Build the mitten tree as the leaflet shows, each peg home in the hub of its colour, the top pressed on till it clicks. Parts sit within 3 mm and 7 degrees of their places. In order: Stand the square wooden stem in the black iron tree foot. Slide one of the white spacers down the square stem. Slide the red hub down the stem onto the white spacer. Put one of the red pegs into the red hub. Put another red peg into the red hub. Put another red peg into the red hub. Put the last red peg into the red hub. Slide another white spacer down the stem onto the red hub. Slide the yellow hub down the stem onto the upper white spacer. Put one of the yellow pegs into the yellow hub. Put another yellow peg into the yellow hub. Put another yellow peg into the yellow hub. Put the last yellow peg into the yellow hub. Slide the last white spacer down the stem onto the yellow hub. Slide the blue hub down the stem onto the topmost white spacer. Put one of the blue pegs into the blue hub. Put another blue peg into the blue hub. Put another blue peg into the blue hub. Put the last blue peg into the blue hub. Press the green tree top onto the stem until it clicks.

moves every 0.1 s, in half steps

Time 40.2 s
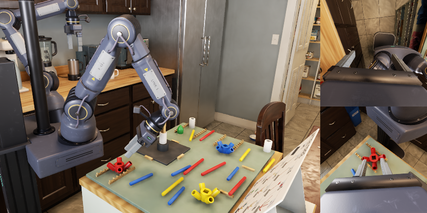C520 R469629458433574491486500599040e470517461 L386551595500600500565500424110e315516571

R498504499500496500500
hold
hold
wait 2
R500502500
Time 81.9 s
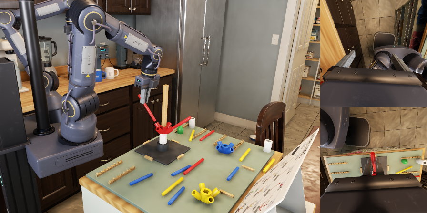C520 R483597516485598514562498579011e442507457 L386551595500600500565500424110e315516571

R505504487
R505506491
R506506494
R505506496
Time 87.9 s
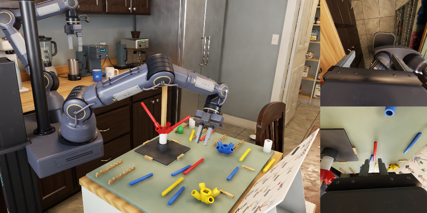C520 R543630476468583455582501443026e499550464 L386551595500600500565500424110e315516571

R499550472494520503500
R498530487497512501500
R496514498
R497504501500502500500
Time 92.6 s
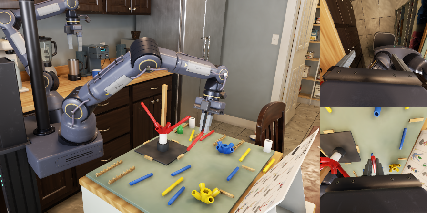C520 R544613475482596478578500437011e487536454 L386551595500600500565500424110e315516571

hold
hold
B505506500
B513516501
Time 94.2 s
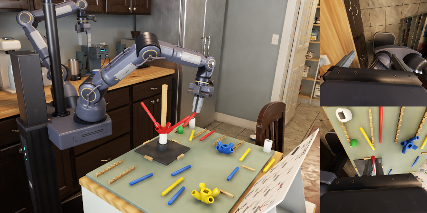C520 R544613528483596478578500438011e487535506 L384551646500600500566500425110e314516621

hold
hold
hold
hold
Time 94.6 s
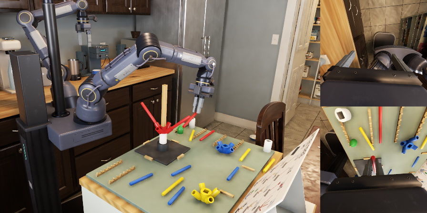C520 R544613528483596478578500438011e487536506 L385552646500600500566500425110e314516621

hold
R496494500503500499500
R491486500505500496500
R483472498512500490500
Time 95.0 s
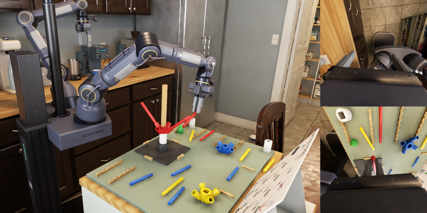C520 R543612528484596479578500438011e486534505 L385551646500600500566500425110e314516621

R477460497519500485500
R469446495525500482500
R464440495528500481500
R462442491529500479500
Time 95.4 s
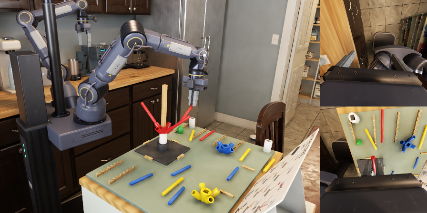C520 R538602527496600496578500438011e471523500 L385551645500600500566500425110e314516621

R461448488527500478500
R465466486522500484500
R475488487515500490500
R485502490510500494500
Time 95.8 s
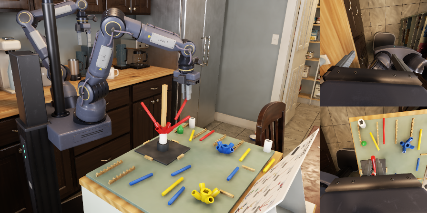C520 R531595525508599510578500438011e454513501 L384551645500600500566500425110e314516621

R490504493506500497500
R496502495
hold
R498500499
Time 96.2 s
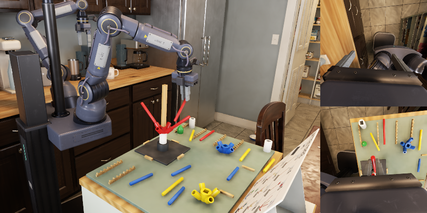C520 R530596524510598514578501438011e452512502 L385551645500600500566500425110e314516621

hold
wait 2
R496498498
R492498498
R486496497
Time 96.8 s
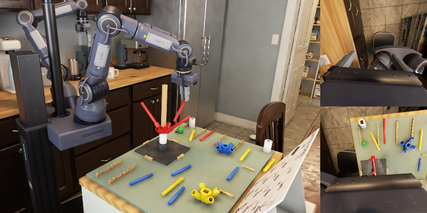C520 R529596523510598514578501438011e451511502 L385551645500600500566500425110e314516621

R481496497
R480496496
R480498494
R483500493
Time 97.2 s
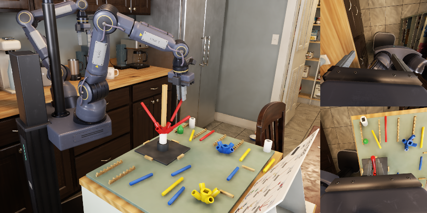C520 R525595523510598514578501438011e448509504 L385551646500600500566500425110e314516621

R488504493
R492506494
R493508492
R489512490
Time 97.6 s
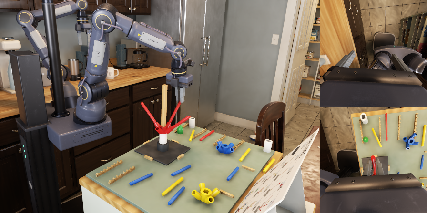C520 R524597521510598514578501438011e446509505 L385551645500600500566500425110e314516621

R489514487
R487516486500502500500
R487516486
R491510491
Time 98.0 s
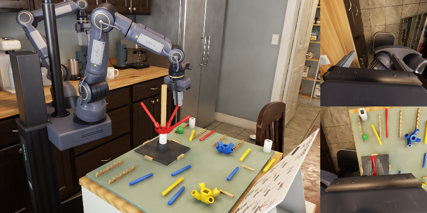C520 R521601519510598514578501437011e445508506 L385551645500600500566500425110e314516621

R495506493
hold
hold
hold
R498498499500500500515
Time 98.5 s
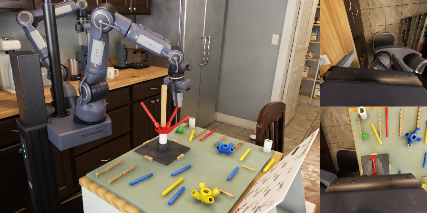C520 R521601518510598514578501437011e445508506 L385551645500600500566500425110e314516621

hold
hold
hold
hold
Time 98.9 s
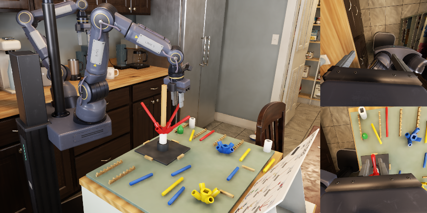C520 R521601518510598514578501437026e445508506 L385551645500600500566500425110e314516621

hold
R498496499
R498492499
R496484498
R495474497
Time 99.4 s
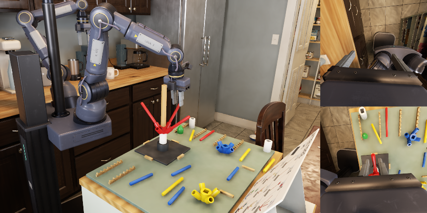C520 R521599518510598514578501437026e445508506 L385551645500600500566500425110e314516621

R494464494499500502500
R493454492495500504500
R495444493489500508500
R496438495485500510500
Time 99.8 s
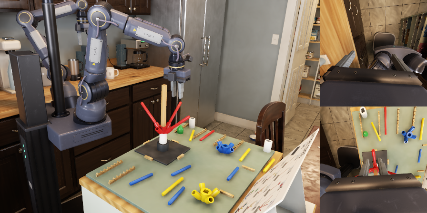C520 R520589516506599509578501437026e442507509 L385551645500600500566500425110e314516621

R497446496485500510500
R497458496488500510500
R498478499
R498490499
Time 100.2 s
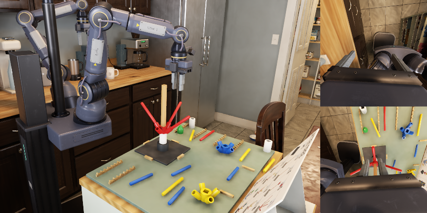C520 R520581516501600503578501437026e443507508 L385551645500600500566500425110e314516621

hold
hold
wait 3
R501500503
hold
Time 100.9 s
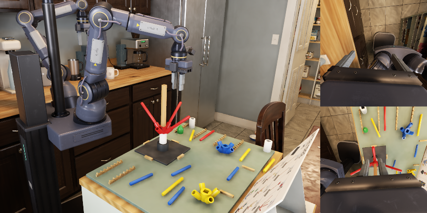C520 R520581516501600503578501437026e443507508 L385551645500600500566500425110e314516621

R500500500
hold
hold
B501500500
B509502500
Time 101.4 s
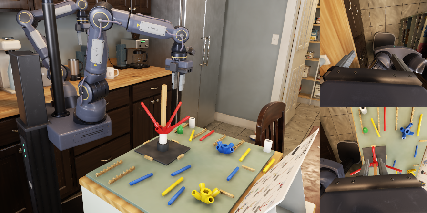C520 R520582516501600503578501437026e443507508 L385551646500600500566500425110e314516621

B522504500
B537507500
B549509499
B555510499
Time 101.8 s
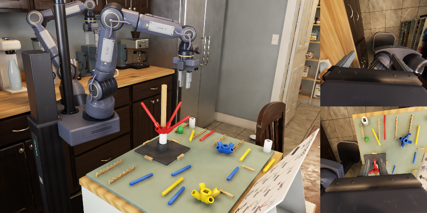C520 R530582529501600503578501437026e452507519 L395551659500600500566500425110e323516633

B555510499
R496498498499500502500 B550510500
B540508500
B525505500
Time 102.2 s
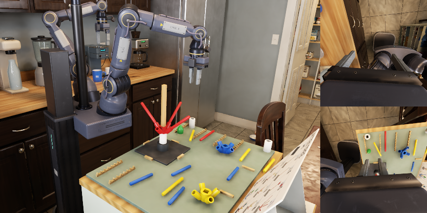C520 R543582546500600502578501437026e465507535 L408552675500600500566500425110e336516649

hold
R493498492501500498500
hold
R502500501
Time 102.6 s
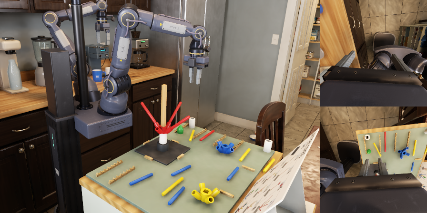C520 R542581545501600502578501437026e466507538 L407551675500600500566500425110e337516651

hold
hold
hold
R501504498499500502500
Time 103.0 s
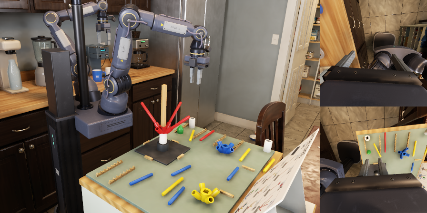C520 R543582546501600502578501437026e466507537 L408551675500600500566500425110e337516651

R505510498496500503500
R516526499493500505500
R524542501488500510500
R537564499482500513500
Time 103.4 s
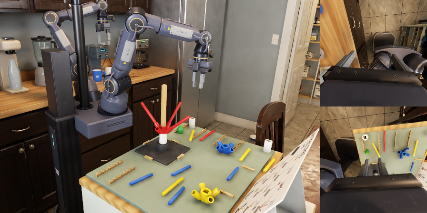C520 R547588546495600496578501437026e473511533 L408551675500600500566500425110e337516651

R547580497478500516500
R548588498475500518500
R550588499475500518500
R547588500475498518500e608586510
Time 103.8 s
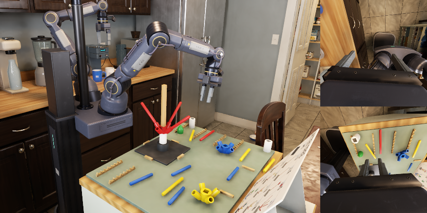C520 R558607545482596479578501437026e497525529 L408551675500600500566500425110e337516651

R544588498475498518500
R542590497475498518500
R538586497475500516500
R529582497478500516500
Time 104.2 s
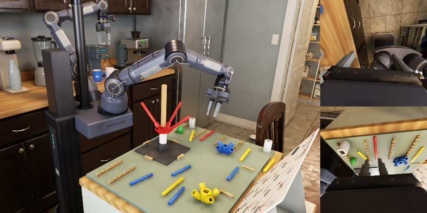C520 R567626545469587462578501437026e516544535 L408551675500600500566500425110e337516651

R517568498483498511500
R506546497487498507500e528550519
R501528498493500505500
R499512497496500503500
